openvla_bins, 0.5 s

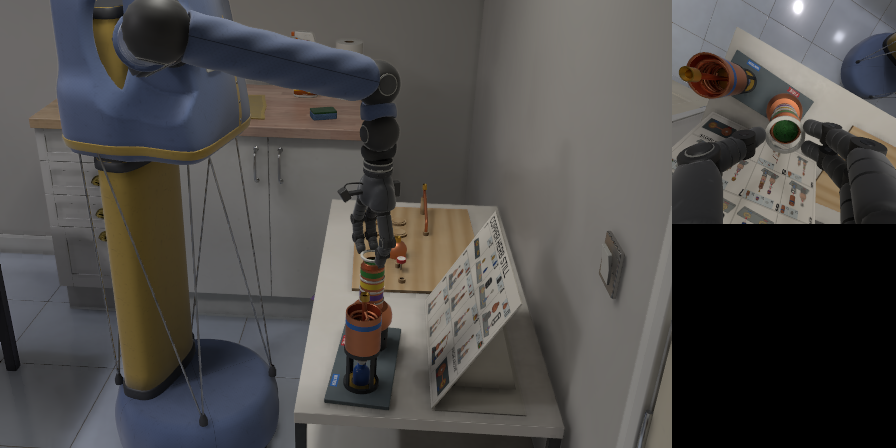R 80 56 1604, -2 90 43, -35 -41 84, 47, tips 0 -35 177, 15 34 178, -15 34 178. Base. Camera 994, 2 -90 -43

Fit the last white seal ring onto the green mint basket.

127 141 134 128 130 124 53 128 128 128 128 128 128 128 128 128 128 128 128
